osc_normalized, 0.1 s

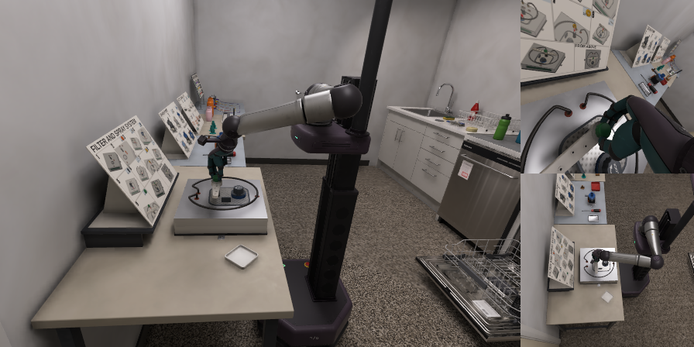R 467 159 155, -3 6 -100, 48 -87 -7, 20, tips 13 28 123, 24 63 125, 6 62 125, -10 43 56, -22 42 51. Base. Camera 414 1124 589, -11 -91 -40, -99 9 6

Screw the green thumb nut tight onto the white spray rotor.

[0.000, 0.000, 0.000, -0.010, -0.004, -0.337, 0.90, 0.000, 0.000, 0.000, 0.000, 0.000, 0.000, 0.000, 0.000, 0.000, 0.000, 0.000, 0.000, 0.000, 0.000, 0.000, 0.000, 0.000, 0.000]
